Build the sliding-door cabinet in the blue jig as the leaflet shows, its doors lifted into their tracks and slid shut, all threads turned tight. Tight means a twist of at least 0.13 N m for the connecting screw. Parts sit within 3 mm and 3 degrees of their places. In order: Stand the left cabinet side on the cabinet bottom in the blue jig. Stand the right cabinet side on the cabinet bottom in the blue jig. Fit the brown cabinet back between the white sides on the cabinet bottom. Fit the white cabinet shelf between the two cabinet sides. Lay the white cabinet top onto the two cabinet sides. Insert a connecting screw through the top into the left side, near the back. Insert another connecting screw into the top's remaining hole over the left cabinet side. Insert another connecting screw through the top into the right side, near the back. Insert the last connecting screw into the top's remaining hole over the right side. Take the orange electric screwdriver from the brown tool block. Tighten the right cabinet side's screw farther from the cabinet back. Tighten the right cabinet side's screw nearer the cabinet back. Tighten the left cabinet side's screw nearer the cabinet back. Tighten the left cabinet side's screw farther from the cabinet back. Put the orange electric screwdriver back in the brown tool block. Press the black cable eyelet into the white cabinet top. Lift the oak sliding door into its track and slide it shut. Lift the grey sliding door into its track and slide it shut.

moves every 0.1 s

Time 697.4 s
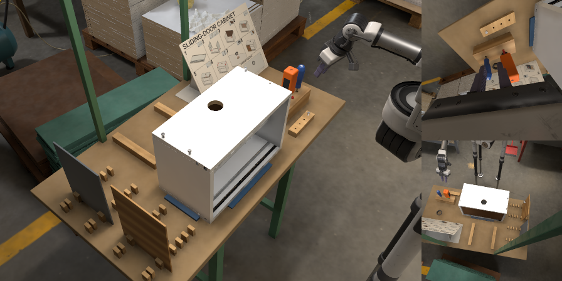C547 R600725536477594526425499434024e688680470

R503555507e499529496
R502555506e496530497
R500555505e495529497
R499554504500500499500e494526498
R499552503e493524499
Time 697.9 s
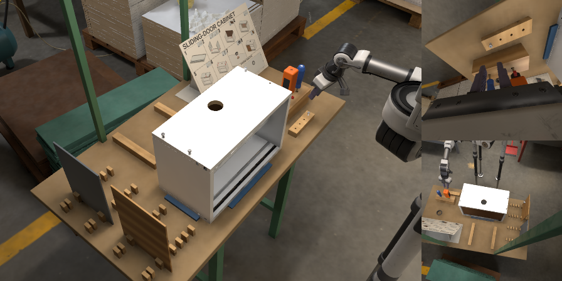C547 R600753539477594525425499434024e686694469

R498548502e493523498
R498539501e495520497
R499528500
R500515500
R500505500
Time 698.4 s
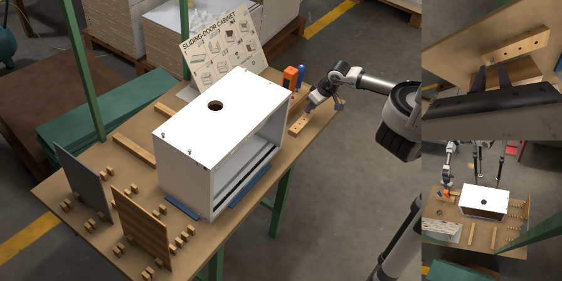C547 R599768539477594525425500434024e683703468

hold
hold
hold
R499504499
R497508498500500501500
R497512498
